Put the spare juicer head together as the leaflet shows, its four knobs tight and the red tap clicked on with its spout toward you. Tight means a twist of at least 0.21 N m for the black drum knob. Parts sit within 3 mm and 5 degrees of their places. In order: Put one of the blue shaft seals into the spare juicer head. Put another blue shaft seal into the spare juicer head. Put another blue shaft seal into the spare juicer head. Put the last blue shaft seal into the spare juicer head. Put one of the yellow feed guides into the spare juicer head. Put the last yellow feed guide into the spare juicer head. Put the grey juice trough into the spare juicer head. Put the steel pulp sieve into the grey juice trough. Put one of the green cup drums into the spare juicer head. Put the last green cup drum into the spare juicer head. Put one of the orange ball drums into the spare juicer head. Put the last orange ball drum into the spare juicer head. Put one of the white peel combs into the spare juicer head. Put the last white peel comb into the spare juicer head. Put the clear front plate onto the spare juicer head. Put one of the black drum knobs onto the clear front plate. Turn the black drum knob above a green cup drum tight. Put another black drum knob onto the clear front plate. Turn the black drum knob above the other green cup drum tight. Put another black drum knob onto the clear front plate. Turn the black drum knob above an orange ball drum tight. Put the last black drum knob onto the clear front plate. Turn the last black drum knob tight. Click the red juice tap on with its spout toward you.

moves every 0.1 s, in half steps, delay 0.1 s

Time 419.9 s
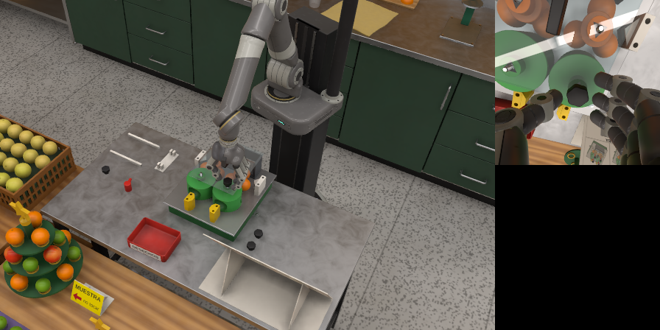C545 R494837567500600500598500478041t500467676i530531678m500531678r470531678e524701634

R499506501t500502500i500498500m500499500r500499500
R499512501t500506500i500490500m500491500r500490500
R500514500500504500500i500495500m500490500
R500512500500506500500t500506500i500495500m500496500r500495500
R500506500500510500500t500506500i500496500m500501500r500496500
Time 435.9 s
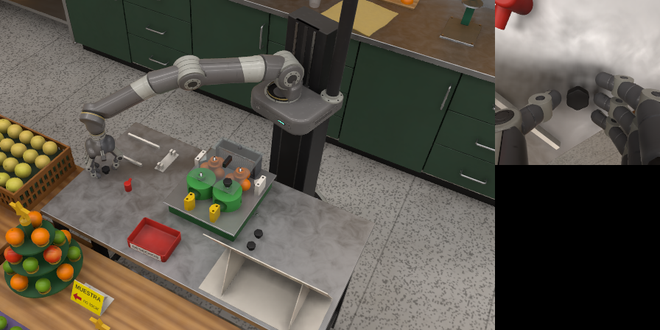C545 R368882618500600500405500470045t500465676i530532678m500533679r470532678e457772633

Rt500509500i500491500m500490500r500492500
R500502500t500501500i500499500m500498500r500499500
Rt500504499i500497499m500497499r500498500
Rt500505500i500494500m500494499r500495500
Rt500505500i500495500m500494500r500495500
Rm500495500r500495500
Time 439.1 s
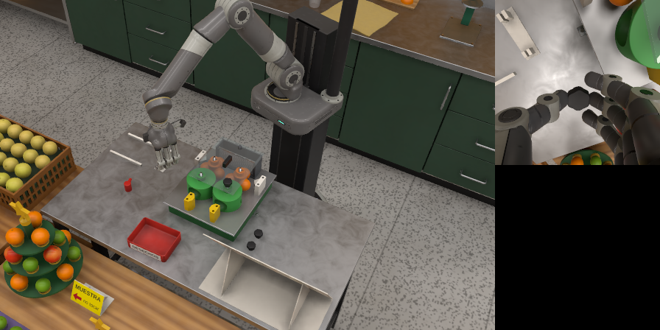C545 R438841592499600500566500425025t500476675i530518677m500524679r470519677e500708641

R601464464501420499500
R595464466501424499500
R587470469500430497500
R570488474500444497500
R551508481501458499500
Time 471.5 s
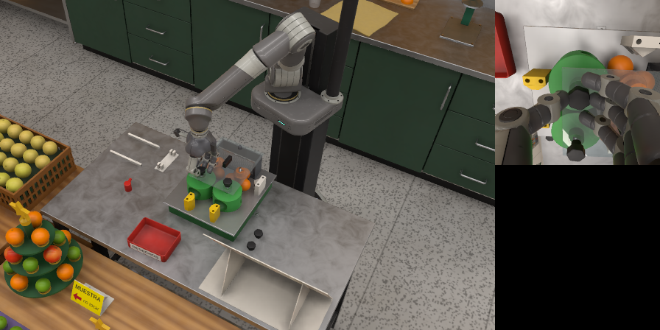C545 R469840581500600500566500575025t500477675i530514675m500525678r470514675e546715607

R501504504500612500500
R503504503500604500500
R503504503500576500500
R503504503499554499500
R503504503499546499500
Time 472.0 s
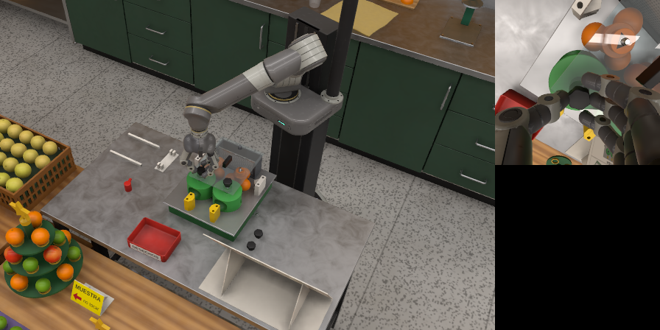C545 R468840581500600500600500504025t500477675i530514675m500526678r470514675e555724597

R500500500500492500500
hold
Ri500499500m500483495r500499500
hold
hold
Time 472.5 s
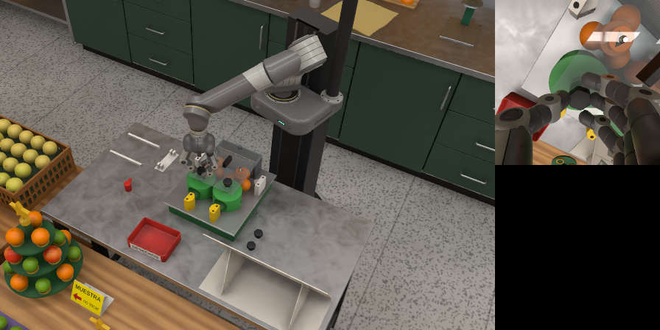C545 R468840581500600500600500508024t500478675i530513675m500526678r470513675e554724597

Rt500511496m500486497
R503498500t500504499m500495499e510508493
Rt500499500i500501500m500501500r500501500
Rt500498500i500503500m500502500r500503500
Rt500497499i500505500m500504499r500505500
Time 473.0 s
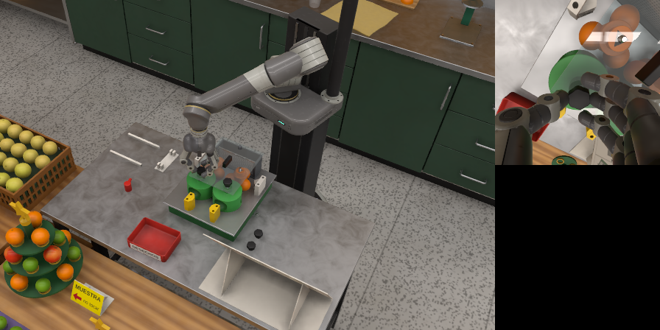C545 R469840581500600500600500508028t500476675i530514675m500527679r470514675e555725596

Rt500497499i500506500m500505499r500506500
Rt500490500i500514502m500507500r500514502
R500496500i500514502m500504500r500514502
R500474500500496500500t500493501i500512503r500512503e517506497
R501450499500490500500e525498506
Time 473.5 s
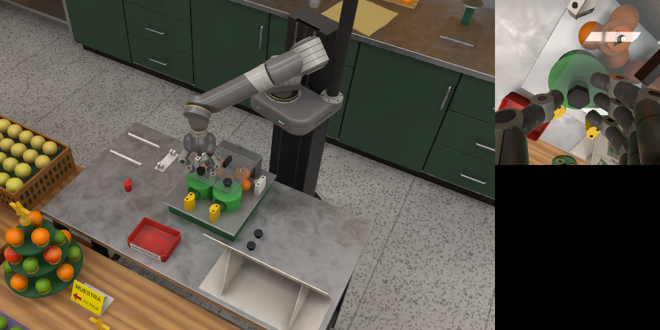C545 R469837581500600499600500509043t500467675i530529677m500533678r470529677e557725596

R511446492501464501500i500503501m500499500r500503501
R520454486503434500500
R523470483503420500500i500501500r500501500
R524484482503418500500
R526494483503418500500e481458549
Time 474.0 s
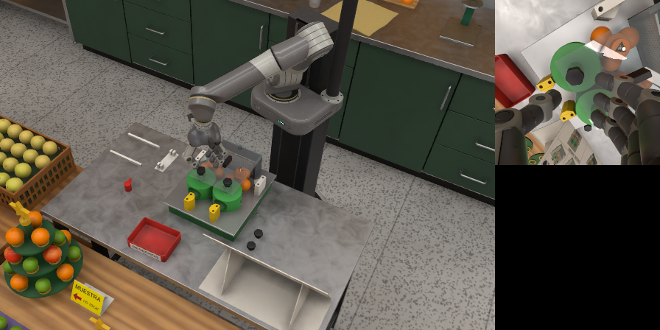C545 R474827577499600501578500563044t500466676i530532678m500532678r470532678e559715607

R526500483501418501500e474460550
R523504483500418500500
R524504482500418500500
R527506482500418503500
R526506483500418503500
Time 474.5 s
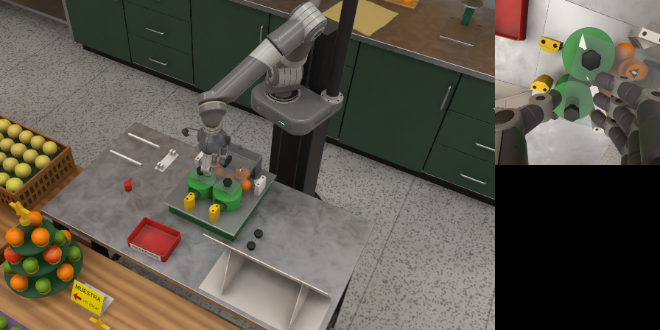C545 R481828572497600500508500600043t500466676i530532678m500532678r470532678e553707618

R524506485499418501500
R524506485500418500500
R526506483500418500500
R526506483499418501500
R524506485499418501500
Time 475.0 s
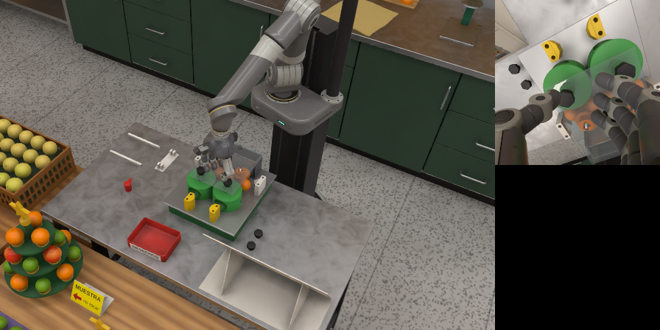C545 R488830567497600498434500575043t500466676i530532678m500532678r470532678e548703625

R523504483497418500500
R524504482497418500500
R526506483497416500500
R526506483497416500500
R523506483499418499500
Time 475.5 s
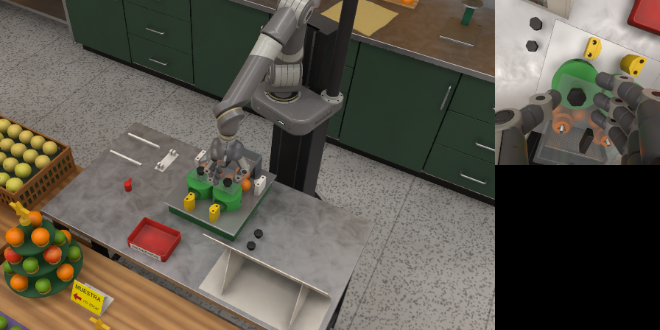C545 R495831562500600494400500503043t500466676i530532678m500532678r470532678e543702628

R523506483499418499500
R523506483499418499500
R524506485499418499500
R526508483499418499500
R524510482499418499500e490508484
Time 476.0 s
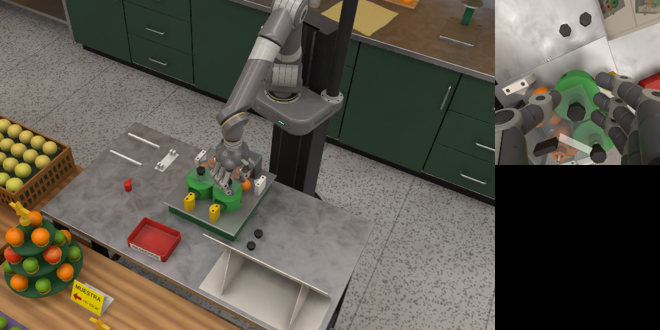C545 R501833558505600495428500430043t500466676i530532678m500532678r470532678e539702627

R523510481497418497500e492508483
R524510482499416496500
R523512483500416497500
R523514483499418499500
R524514482500418497500
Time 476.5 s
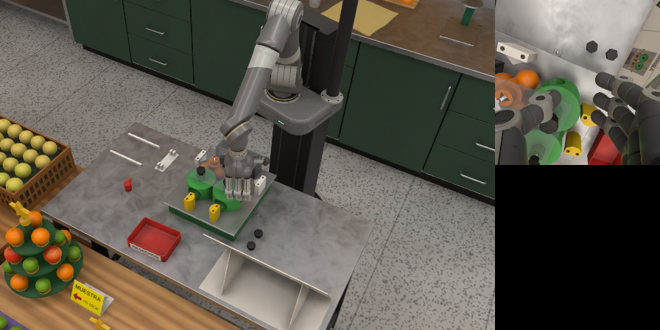C545 R508836553510600500501500400043t500466676i530532678m500532678r470532678e535705621

R524516482500418497500
R524520482500418497500
R524522482501416499500
R527524482501416499500
R527528482501418499500
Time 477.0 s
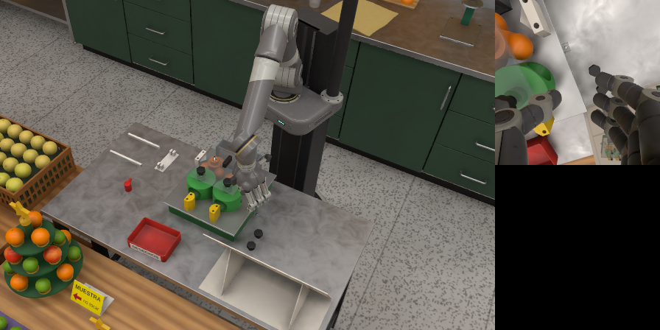C545 R515842548508599509573501432043t500466676i530532678m500532678r470532678e532710614

R526534483500418500500
R524542482500418500500e502524468
R524548482501418499500e503528463
R526564483501422499500
R523578486500430500500
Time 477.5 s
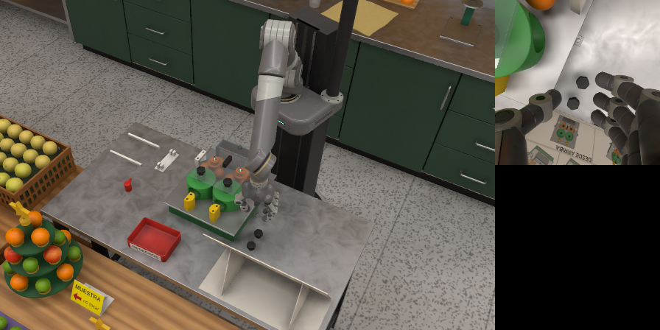C545 R522855543500599514600500504043t500466676i530532678m500532678r470532678e531718604

R516582490500450500500
R510574493500472500500
R504558499499488501500
R501538501
R499518501
